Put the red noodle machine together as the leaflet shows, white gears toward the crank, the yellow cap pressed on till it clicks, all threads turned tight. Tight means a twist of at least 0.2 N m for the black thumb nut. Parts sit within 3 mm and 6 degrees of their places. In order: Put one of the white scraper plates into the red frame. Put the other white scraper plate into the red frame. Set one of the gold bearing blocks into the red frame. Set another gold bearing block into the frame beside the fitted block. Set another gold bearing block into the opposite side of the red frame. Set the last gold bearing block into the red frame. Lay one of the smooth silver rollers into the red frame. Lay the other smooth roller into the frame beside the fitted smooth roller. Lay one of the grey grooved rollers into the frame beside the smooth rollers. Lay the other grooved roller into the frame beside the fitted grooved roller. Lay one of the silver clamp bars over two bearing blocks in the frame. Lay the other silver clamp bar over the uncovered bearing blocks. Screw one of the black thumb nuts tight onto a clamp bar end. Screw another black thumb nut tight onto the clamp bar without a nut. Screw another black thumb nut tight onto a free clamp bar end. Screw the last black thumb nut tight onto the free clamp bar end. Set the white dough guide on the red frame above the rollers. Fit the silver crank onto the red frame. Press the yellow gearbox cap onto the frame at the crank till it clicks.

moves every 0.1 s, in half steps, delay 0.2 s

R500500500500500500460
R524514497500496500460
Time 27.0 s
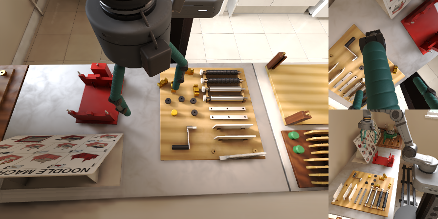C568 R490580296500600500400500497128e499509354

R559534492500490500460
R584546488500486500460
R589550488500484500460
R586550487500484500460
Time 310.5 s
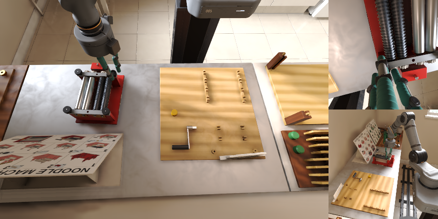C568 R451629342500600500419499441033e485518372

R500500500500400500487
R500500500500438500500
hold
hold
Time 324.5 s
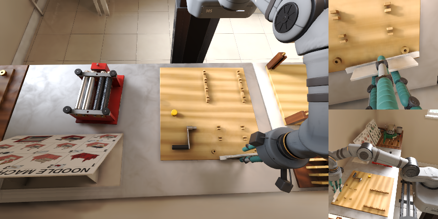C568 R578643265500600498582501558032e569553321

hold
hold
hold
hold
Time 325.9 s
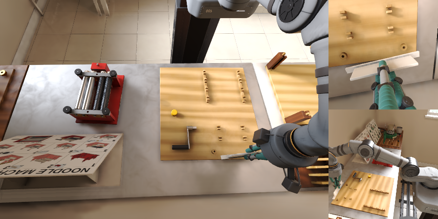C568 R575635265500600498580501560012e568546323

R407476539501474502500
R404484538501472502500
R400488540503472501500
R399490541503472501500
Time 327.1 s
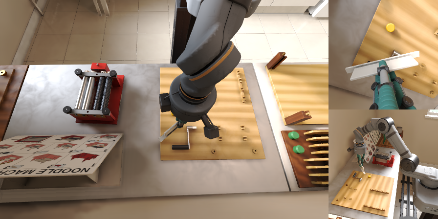C568 R513621290499600498530502595012e530521342

R400492540501472502500
R400490540501470502500
R400490540501470502500
R399490539501472502500
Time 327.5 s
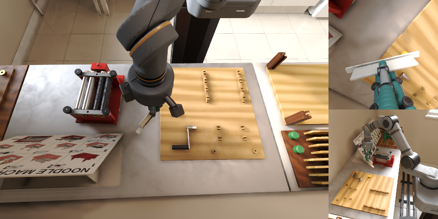C568 R490619299499600499508501600012e516521347

R398492540501472502500
R399492541501470502500
R400490540501470502500
R400490540501472502500
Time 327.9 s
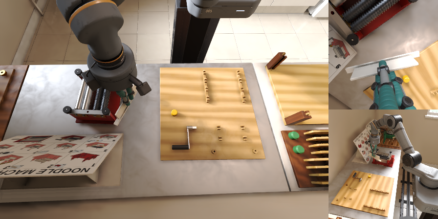C568 R468617308498600500486500599012e502523352

R400490540501472502500
R404494538501472502500
R425508530500478500500
R449522520498484501500
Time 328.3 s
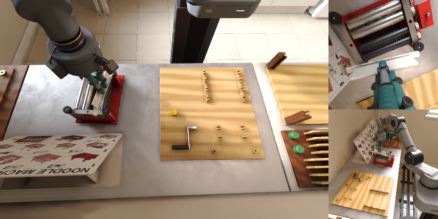C568 R446615317498600500465499594012e488528357

R476524508499492503500
R494518501
R500510500
hold
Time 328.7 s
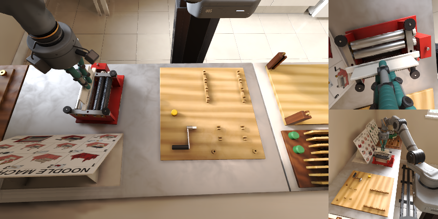C568 R434618322498600500453499588012e479533360

hold
hold
hold
hold
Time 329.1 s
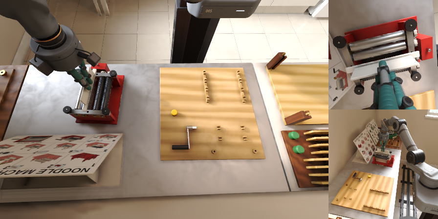C568 R434619322497600500453499588012e479534360

R502502499499500498500
R502504496500500496500
R502508496
R502512499
R500512500
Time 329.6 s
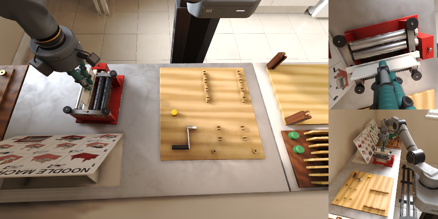C568 R434620321499600500453500588012e479535359

R500510500
R500512500
R500510500
R500506500
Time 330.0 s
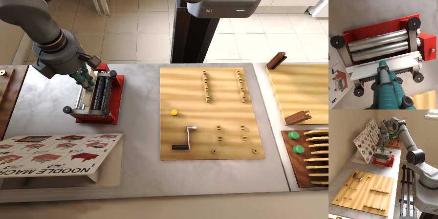C568 R434622321499600500453500588012e478536359

hold
hold
R500500500500500500510
R500500500500500500508
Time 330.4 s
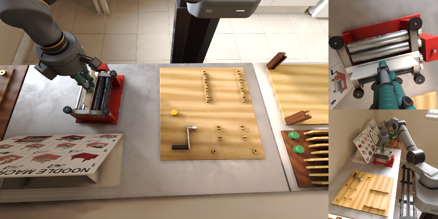C568 R434624321499600500453500588012e478536359

hold
hold
R500496500
R502478499
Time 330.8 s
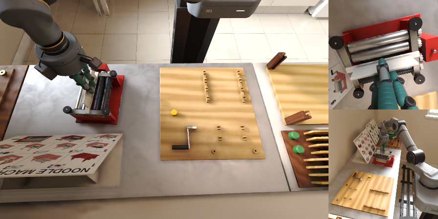C568 R434624321499600500453500588020e478536359

R506462499500496500500
R519466493500480500500
R533484484503466501497
R549500477504454500500
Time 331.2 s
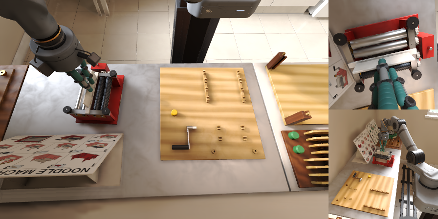C568 R435618321498600499451500587020e479534359

R556508473506444499500
R559510473506442499500
R558510476503442498500
R557510474503442498500
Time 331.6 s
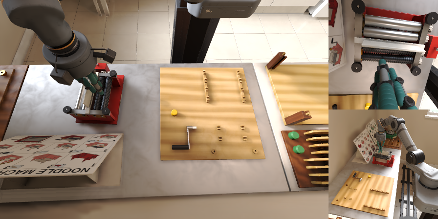C568 R446618316498600502422497563017e485531356

R556510473505442497500
R559512473505444497500
R560512475505444497500
R557510474504442495500
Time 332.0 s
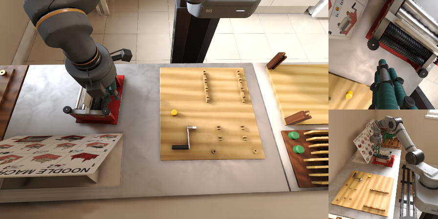C568 R459621310499600505403497523017e492529352

R557510474504442495500
R559510473504442495500
R559510473504442495500
R557510474504444495500
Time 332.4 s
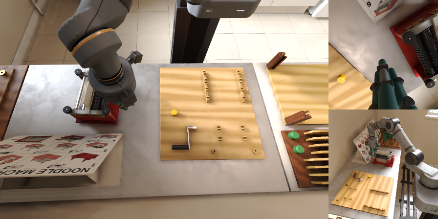C568 R471623304499600508402500479017e498529347

R558510471503444493500
R558510471505442492500
R557512474505442492500
R559512473503444493500
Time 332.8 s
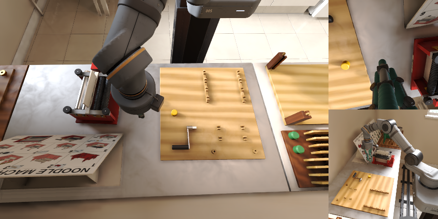C568 R484625298499599510421505439017e505531342

R559510473503444493500
R557510474505442492500
R557512474505442492500
R559512473504442491500
